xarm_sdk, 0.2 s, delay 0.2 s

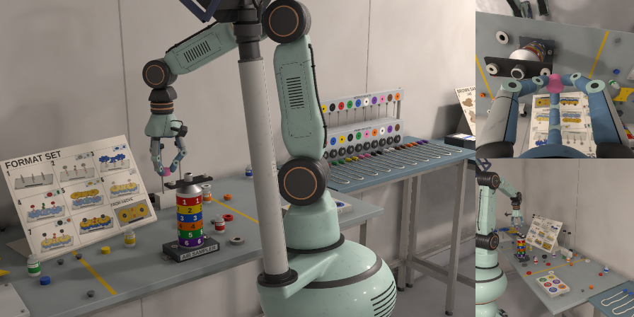R 317 146 1111, 0 2 -100, 62 78 1, 23, tips 0 -19 145, 17 10 146, -17 10 146. Base. Camera -763 1107 1539, 63 -73 -27, -76 -65 -2
arm.set_servo_cartesian([316.6, 146.3, 1110.6, 179.2, -0.4, 141.5])
arm.set_gripper_position(135)
arm.move_thumb(0.0, -18.6, 145.0)
arm.move_index(16.9, 9.9, 145.6)
arm.move_middle(-17.2, 9.7, 145.9)
base.move(0.0, 0.0, 0.0)

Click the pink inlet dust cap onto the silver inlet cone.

arm.set_servo_cartesian([300.5, 83.0, 1128.4, 179.7, -0.4, 135.9])
arm.set_gripper_position(48)
arm.move_thumb(0.0, 8.3, 129.0)
arm.move_index(-18.8, -8.7, 117.7)
arm.move_middle(19.0, -10.4, 116.9)
base.move(0.1, -0.2, 0.0)
